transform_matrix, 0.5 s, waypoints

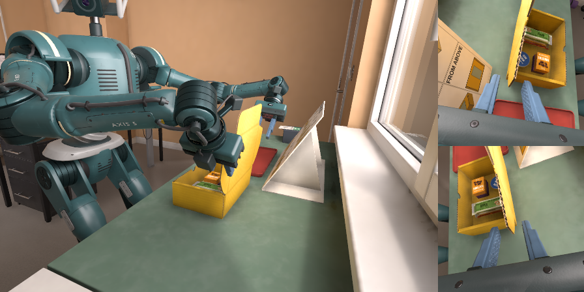R 570 -176 172, -7 67 -74, 100 0 -10, 34. L 572 173 171, -6 -67 -74, -100 1 8, 34. Base. Camera 765 -640 380, -38 87 -30, 91 41 3
right matrix: 0.064 0.995 -0.071 0.570 0.741 0.001 0.671 -0.176 0.668 -0.096 -0.738 0.172; gripper: 0.034
left matrix: 0.044 -0.997 -0.065 0.572 -0.741 0.011 -0.672 0.173 0.670 0.077 -0.738 0.171; gripper: 0.034
base: 0.000 0.000 0.000

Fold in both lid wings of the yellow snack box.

right matrix: 0.064 0.995 -0.071 0.568 0.741 0.000 0.671 -0.161 0.668 -0.096 -0.738 0.155
left matrix: 0.044 -0.997 -0.065 0.570 -0.740 0.011 -0.672 0.158 0.671 0.077 -0.737 0.153
